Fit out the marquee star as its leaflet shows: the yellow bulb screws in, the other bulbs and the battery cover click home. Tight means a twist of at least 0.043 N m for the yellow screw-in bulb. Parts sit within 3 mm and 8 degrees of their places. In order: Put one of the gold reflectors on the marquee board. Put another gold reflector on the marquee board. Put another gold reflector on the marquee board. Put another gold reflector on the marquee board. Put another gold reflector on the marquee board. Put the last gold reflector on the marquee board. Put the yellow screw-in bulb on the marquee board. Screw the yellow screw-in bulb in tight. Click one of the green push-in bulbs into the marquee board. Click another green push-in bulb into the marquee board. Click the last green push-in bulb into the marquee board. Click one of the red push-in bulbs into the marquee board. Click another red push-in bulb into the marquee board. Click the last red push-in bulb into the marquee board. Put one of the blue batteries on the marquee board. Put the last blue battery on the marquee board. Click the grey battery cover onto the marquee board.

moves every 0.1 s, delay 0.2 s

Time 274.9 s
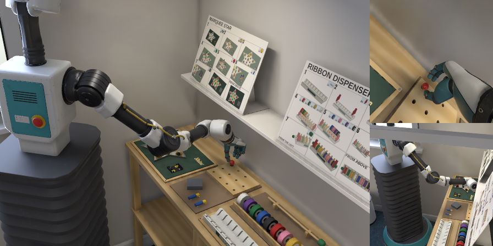C529 R556771662500600500574500567033t515523624i524570625m506570625r490540566l479539560e481706590

R498508500
R498507499
hold
hold
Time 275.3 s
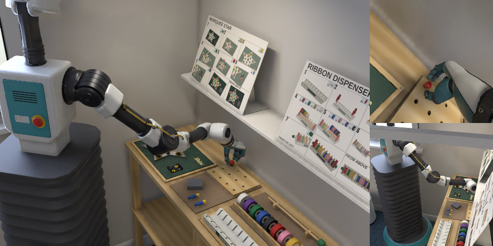C529 R556775662500600500574500567033t515523624i524570625m506570625r490540566l479539560e480707592

hold
Rt500511500i500489500m500488500
hold
Rt500511500i500488500m500489500
Rt500498500i499495500m500500499
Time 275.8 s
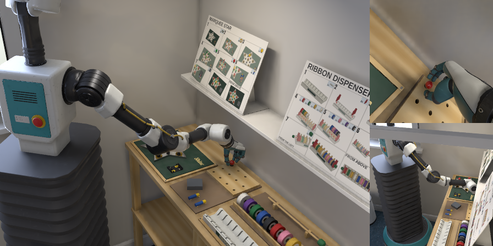C529 R556776662500600500574500567032t515523624i524570625m506570625r490540566l479539560e480707593

Rt500503498i499499499m500497498
Rt501508497i499498498m500495497r500501498l500500498
Ri499499499m500496499r500500497
Rl501500497
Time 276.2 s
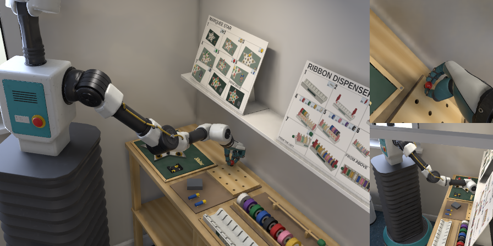C529 R556776662500600500574500567017t515528625i524560626m506561625r490540566l479539560e480707593

R498498500t500507499r500500497
Rt500506499i500497499r500500497l501501498
Rl500500498
Rr500500497l500500498
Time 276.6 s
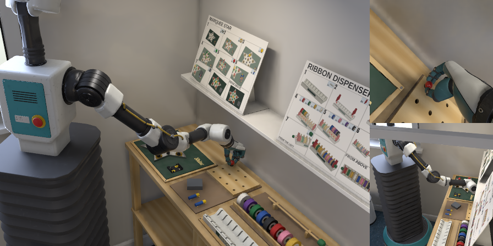C529 R556776662500600500574500567016t515531624i524562625m507561626r491540563l479539557e480707593

hold
Rr499501498l500501498
R498496499
R499493499
R499489499r500501499l500501499
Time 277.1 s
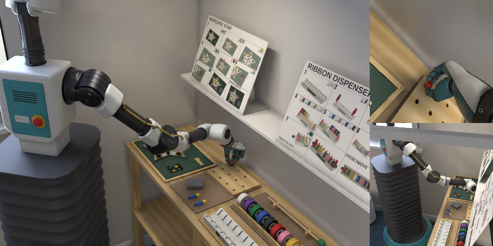C529 R556776662500600500574500567016t515531624i524561625m507561626r490540559l479540554e479707593

R499486500
R498484500
R497482500
R491479502
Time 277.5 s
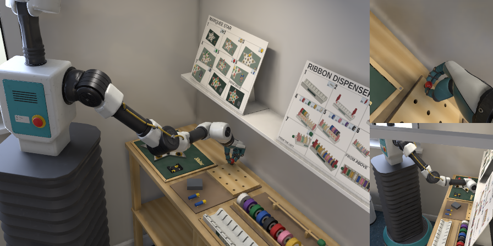C529 R556773662500600500574500567016t515530624i524561625m507561626r490541558l478541552e480707591

R482478505
R464484512
R449492517
R437498521t500507498m499495498r500501499
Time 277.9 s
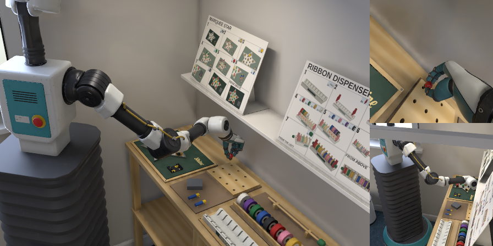C529 R553766663500600500574500567016t515530624i524561625m507561626r490542558l478541552e481707586

R435498522t500508498i499497499l500500499
R434498524t500509498i499496499m500494498
R436499523
R438499522t501509498r500501499
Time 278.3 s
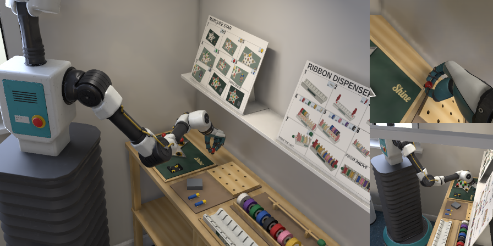C529 R530764670501600500574500567016t515531624i524561625m506561626r490542557l478541552e472715583

R443499520
R451500517
R460502514
R475506509
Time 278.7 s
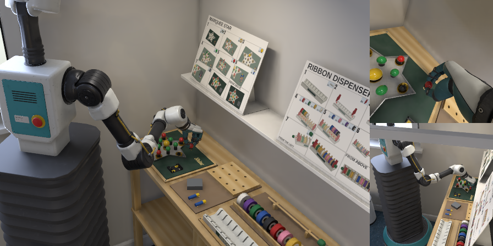C529 R506764679500600500574500567015t515531624i524561625m507561626r490543556l478541551e455723589

R487510504
R495509501
R499505500501500500500
R499502499
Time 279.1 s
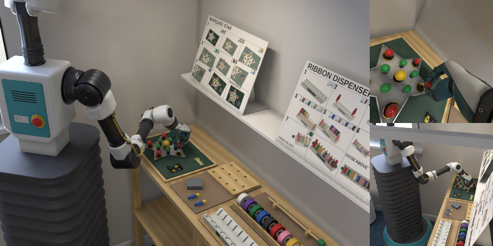C529 R495767683500600499574500567015t515531624i524561625m507561626r490543556l478541551e445725593

R499501499
hold
hold
hold
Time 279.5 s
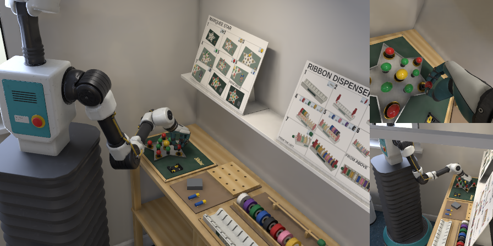C529 R495769683500600500574500567015t515531624i524561625m507561626r490543556l478541551e445726592

R499500500500501500500
R500503501
R499505501
R499506500t500510497m499494497
R499505500
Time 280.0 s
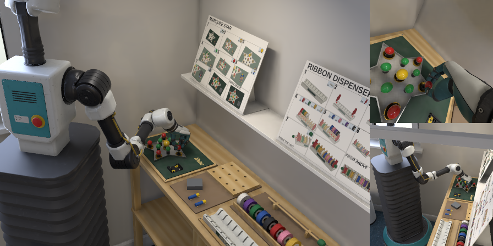C529 R495770684500600500574500567015t515531624i524561625m507561626r490543556l478541551e445725593

R499504500
hold
hold
hold
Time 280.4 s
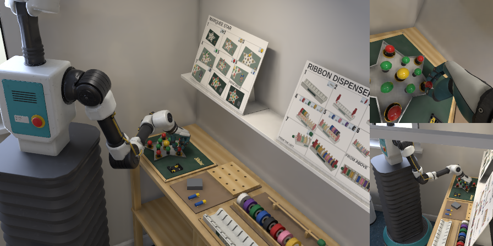C529 R495773684500600500575500567015t515531624i524561625m506561625r490543556l478541551e444725593

R499501499t500512496i499495498m500493497
R499503499t501520493i499491497m500489495r499500501
R499505499t502525490i498488496m500486494
R499506500t502525490r499500500
R499508500r500500499
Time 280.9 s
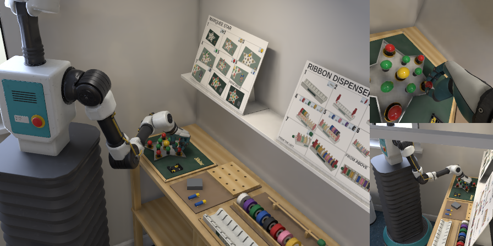C529 R495774683500600500575500567014t515531624i524560625m506561625r490543556l478541551e444726593

R499510499
R499510499
hold
R499505499
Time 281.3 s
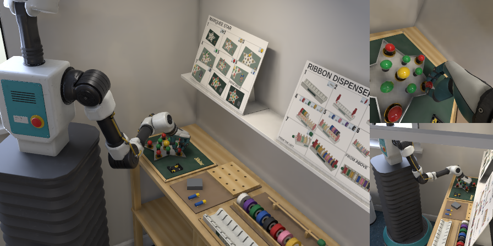C529 R495775684501600501574499567013t514532624i524559625m507560625r490543556l478541551e444725593

R499502499t504526491i498489496
R499498499
R498495500
R498495500
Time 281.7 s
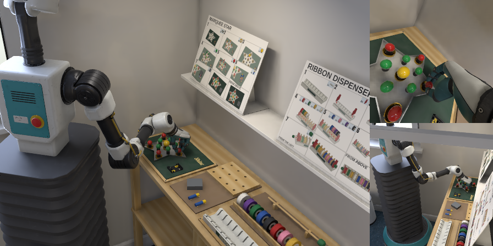C529 R495775684500600501575499567013t514531624i524559625m507560625r490543556l478541551e444725593

hold
hold
Rt501513496i498494498m499493497
R499495500t500499500i500499500m500499500
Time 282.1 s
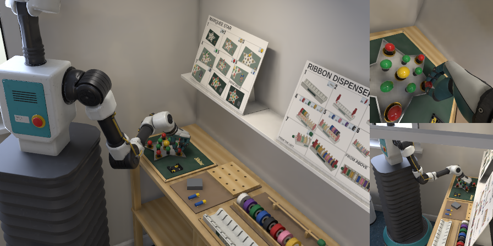C529 R495774683500600500575500567013t515532624i524559625m507561626r490543556l478541551e444726593

Rt500498500i500502500m500502500
Rt500496500i500504500m500504500
Rt500491500i500510500m500511499r500499502l500500501
Rt500493500i500509500m500509499r500500504l500499504
Rm500505499r500499504l500499503
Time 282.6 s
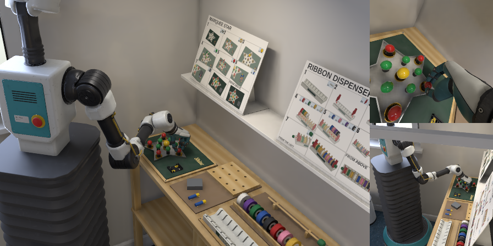C529 R495773684500600500575500567017t515530624i524561625m507563626r490543556l478541551e444726593

Rr500498506l501498505
R499497500r500498505l501500503
R499495500m499500500r500499504
R499490500i499500500r500500502l500500502
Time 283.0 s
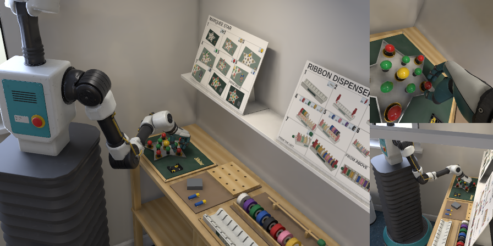C529 R495773684500600500575500567032t514523624i524570625m507571625r490541561l478540555e444726593

R499486499r500500502l501499502
R499481499
R499478500
R499481500l500500501
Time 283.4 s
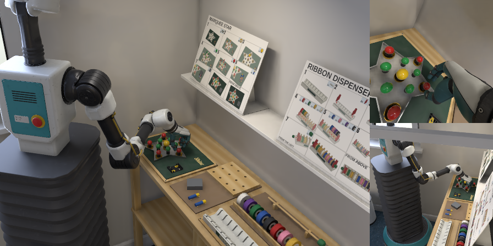C529 R495771684500600500574500567033t514523624i524570625m506571625r490540565l478539558e445725593

hold
hold
hold
hold
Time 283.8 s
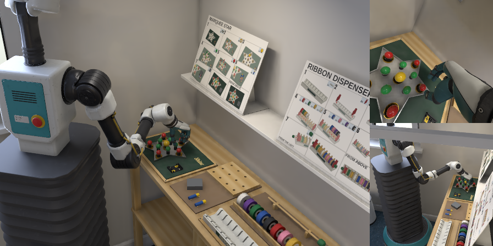C529 R495764684500600500574500567033t514523624i523570625m506571625r490540566l479539560e446725593

hold
hold
R500498500
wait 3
B499501500
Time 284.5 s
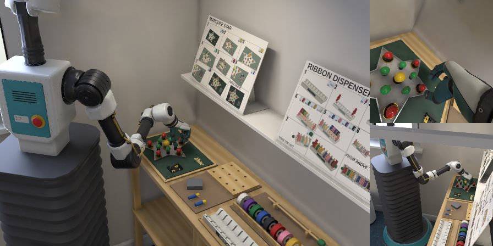C529 R495764684500600500574500567033t514523624i523570625m506571625r490540566l479539560e446725593

B494505502
B484513504
B474522507
B468528509
B466530509
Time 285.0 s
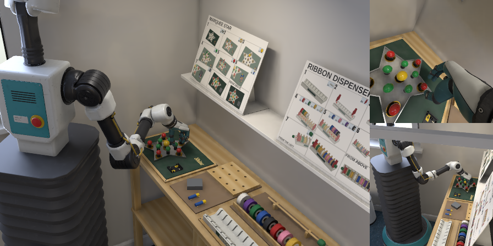C529 R493765683500600500574500567033t514523624i523570625m506571625r490540566l479539560e443725591

B468527508
R502501502 B475521506
B486512504
hold
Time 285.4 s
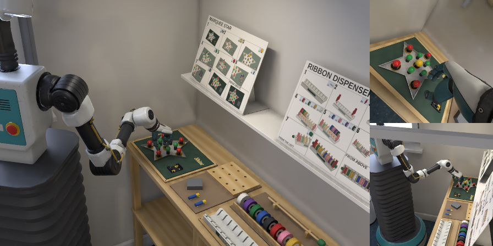C529 R473764673501600500572499569033t514523624i523570625m506571625r490540566l479539560e428725581

hold
hold
hold
hold
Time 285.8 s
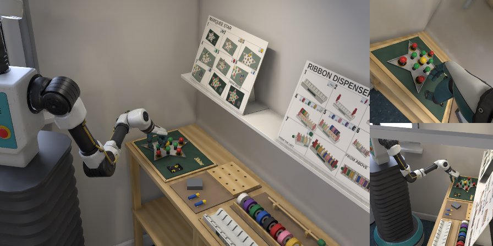C529 R470765671500600500572500570033t514523624i523570625m506571625r490540566l479539560e424725579

hold
hold
hold
hold
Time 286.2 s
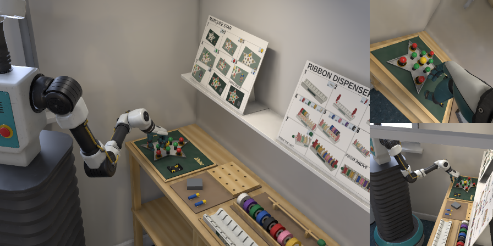C529 R470764671500600500572500570033t514523624i523570625m506571625r490540566l479539560e424725579

R505500491500502500500t501502500
R511500480500504500500t501511498i500495499m500496499r500500498l500500498
R516501471500511500500t501503500i500499500m500499500r500500499l501500500
R519501467500518500500t501512498i500494499m500494499r500500498l500500498
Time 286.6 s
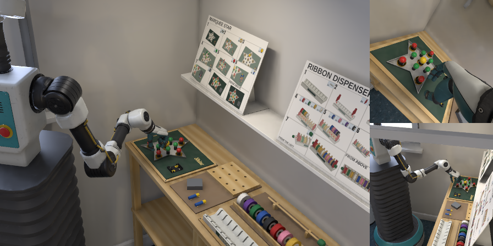C529 R471765671500600500572500569032t515523624i523570625m506571625r490540566l479539560e425725578

R524502461500527500500t500500501i500500501m500499500r500500501l500500501
R529503454500533500500t501510498i500495499m500495499r500500499l500500499
R533503448500537500500t499493501i500502501m500501501r500500501l500500501
R536504443500540500500r500500501
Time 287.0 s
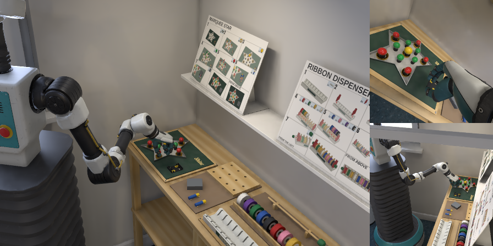C529 R477766660500600500583500555020t516532623i523566625m506567624r490540565l479539558e430725569

R538504441499542499500
R538504440499542500500
R538504441499542500500
R537504441499542500500
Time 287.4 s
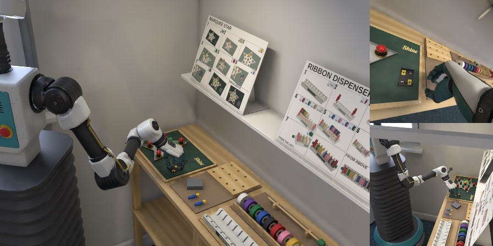C529 R493768636500600501600500500025t515527624i523567626m506567625r490540566l478539559e439722559

R536504443499541500500
R534503446500538500500
R529503454499533500500
R524504463499528500500
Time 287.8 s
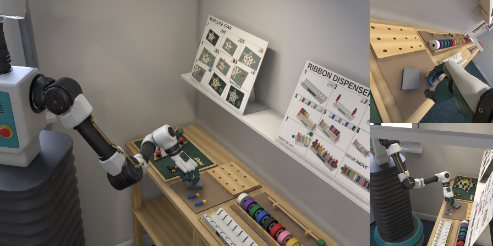C529 R508770613500600501584500446026t515526624i523567626m506567625r490540566l478539559e452714553

R515507477499520500500
R507508488500513500500
R501506496500506500500
hold
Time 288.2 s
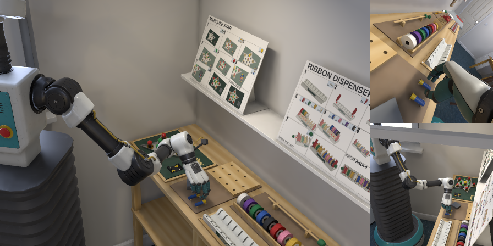C529 R518773597500600500557500418026t515526624i523567626m506567625r490540566l478539559e460708551

hold
hold
R499503500
R499508500
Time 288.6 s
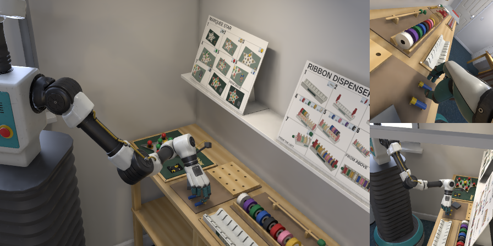C529 R519775596500600500553500415026t515526624i523567626m506567625r490540566l478539559e459708553

R498511500499499499500
R498511501
R498510500
R499509500
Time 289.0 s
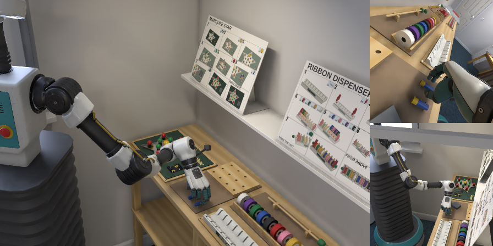C529 R519778596500600499553499415026t515526624i523567626m506567625r490540566l478539559e458710554

hold
hold
hold
Rt501504501i500494500m500495500
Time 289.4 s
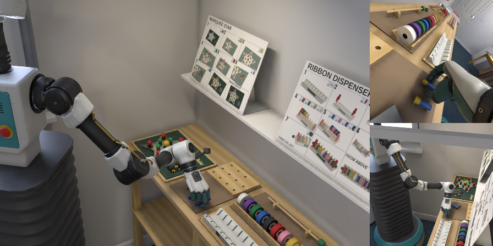C529 R518782596500600499553499415026t514526624i523567626m506567625r490540566l478539559e455712556

hold
Rt501505500i500494500m500495500
Rt501507500i500494500m500495500
Rt501507499i500494499m500495500
Rt501507499i500499499m500495500
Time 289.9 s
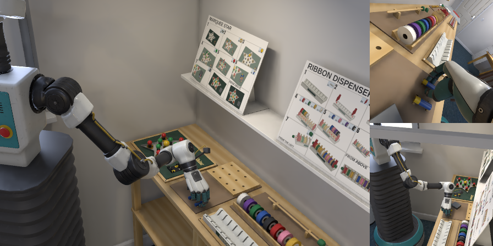C529 R518781596501600500553499415018t515528625i523561626m506562625r490540566l478539559e455712556

Rt500507499m500500499
Rm500502500
Rt500502499i500499500m500498499
Rt501505498i499496499m500494498r500500499l501500499
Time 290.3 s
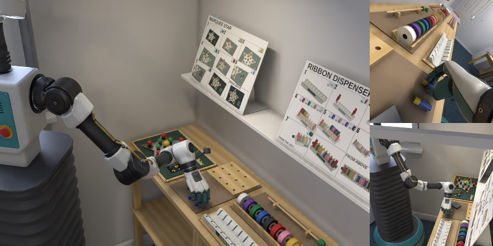C529 R519781596501600500553499415012t515533625i524560625m506559625r490540566l478539559e456712556

Rt501508498i499494499m500492498r500500497l501500497
Rt501509497m500494498
Ri500496499r500500497
Rr500500497l501501498
Rl501501498
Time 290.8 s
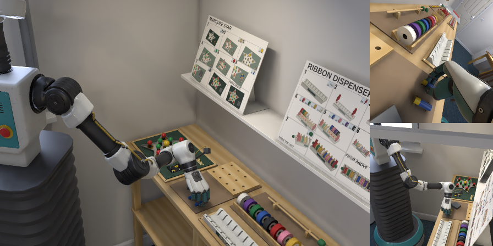C529 R519782596501600499553499415010t515534624i523559625m506558625r490540564l479539557e455712556

Rr500500497l500501498
hold
Rr500501497l500500498
R499494500
R499489501r500501498l500501498
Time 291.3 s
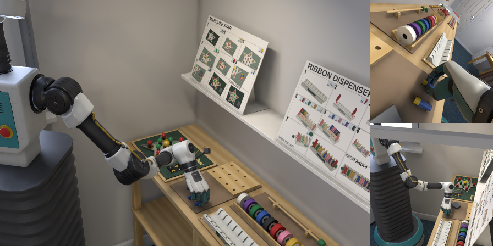C529 R519782596501600499553499415010t515534624i524559625m507558625r490540560l479540554e455712556

R499482501500498500500
R498479501500494500500r500501498
R497480504500487500500
R495484510500479501500
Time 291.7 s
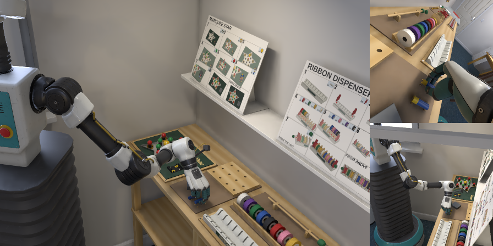C529 R518777597501600500555499416010t515534624i524559625m507558625r490541557l478541552e457711554

R492489517500471501500r499501499l500501499
R489494523500465500500
R486497527500459500500
R484498530500455500500
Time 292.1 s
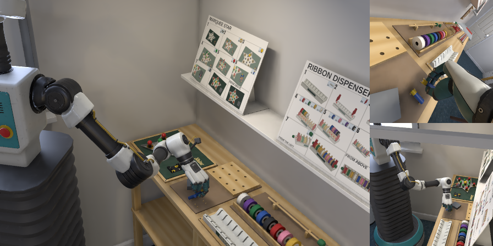C529 R517772601500600500578500438010t515534624i524559625m507558625r490542556l478542551e459708547

R485498531500453500500
R485499532500452500500
R485499532500452500500
R484499532501452500500
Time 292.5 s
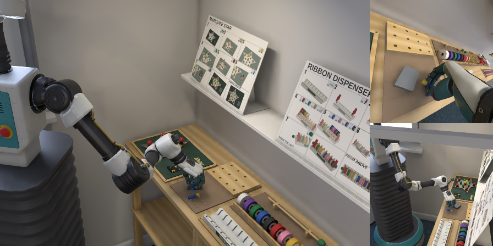C529 R511772613500600499600500495010t515534624i524559625m507558625r490542556l478542551e457708540

R484499533501451501500
R485499532500452501500
R486498531500456500500
R487498529501458500500
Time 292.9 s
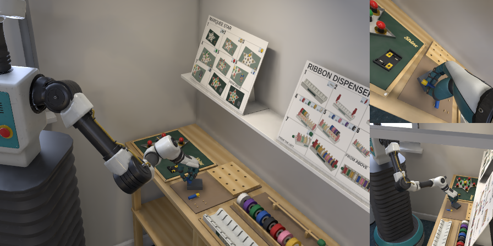C529 R505772625500600499582501557010t515534624i524559625m507558625r490542556l478542551e459705536

R488498527501461500500
R489498525500463501500
R489499524500464501500
R489499524500464501500
